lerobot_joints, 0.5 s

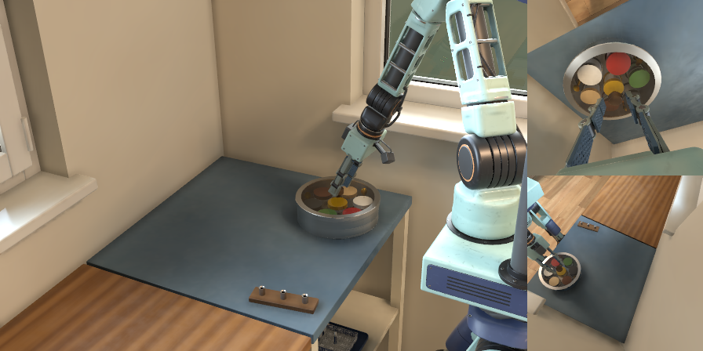R joints 50 26 20 132 62 3 -89, 442 -195 107, 41 -4 -91, 9 100 0, 46. Torso joints 381. Base. Camera -254 1245 990, 48 -74 -47, -85 -52 -5
{"j1.pos": 49.6, "j2.pos": 25.6, "j3.pos": 19.9, "j4.pos": 132.5, "j5.pos": 61.8, "j6.pos": 3.0, "j7.pos": -89.4, "grip.pos": 33, "t1.pos": 381.1, "forward.pos": 0.0, "left.pos": 0.0, "turn_left.pos": 0.0}

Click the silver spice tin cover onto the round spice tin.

{"j1.pos": 29.1, "j2.pos": 3.5, "j3.pos": -4.4, "j4.pos": 141.4, "j5.pos": 40.9, "j6.pos": 17.5, "j7.pos": -66.0, "grip.pos": 78, "t1.pos": 381.0, "forward.pos": 0.0, "left.pos": 0.0, "turn_left.pos": 0.0}
